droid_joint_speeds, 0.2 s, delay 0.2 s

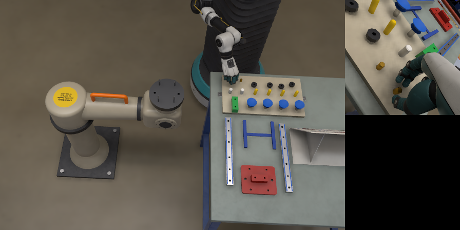R joints -5 24 111 19 -68 9, 425 -332 888, -1 0 -100, 100 -1 -1, 22, tips 15 28 124, 24 65 125, 6 65 125, -10 40 66, -21 39 60. Torso joints 440. Base. Camera 1302 -1081 2524, -43 21 -88, 40 92 2

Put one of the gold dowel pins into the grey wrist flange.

[0.00, 0.00, 0.00, 0.00, 0.00, 0.00, 0.89, 0.000, 0.012, -0.002, 0.000, -0.007, 0.000, 0.000, -0.013, 0.000, 0.000, 0.000, 0.000, 0.000, 0.000, 0.000, 0.000, 0.000, 0.000, 0.00]
